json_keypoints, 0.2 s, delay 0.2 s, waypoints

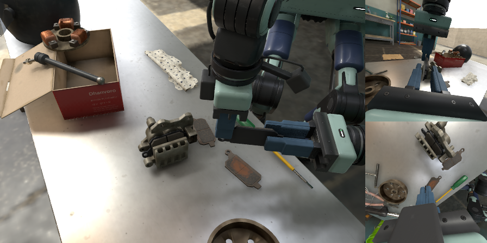R 471 -187 149, 0 0 -100, -99 -15 0, 3. L 455 -105 140, 15 -99 0, -99 -15 0, 26. Camera 810 -172 529, -65 -17 -74, -27 96 1
{"right": {"points": [470.7, -187.1, 268.7, 482.0, -185.3, 148.7, 459.5, -188.8, 148.7]}, "left": {"points": [436.9, 14.2, 139.6, 432.0, -107.9, 140.0, 477.4, -101.1, 140.0]}}

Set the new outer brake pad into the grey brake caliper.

{"right": {"points": [474.7, -238.0, 268.7, 484.4, -235.5, 148.7, 464.9, -240.5, 148.7]}, "left": {"points": [430.5, 57.9, 145.4, 425.8, -64.1, 140.0, 471.2, -57.2, 139.9]}}
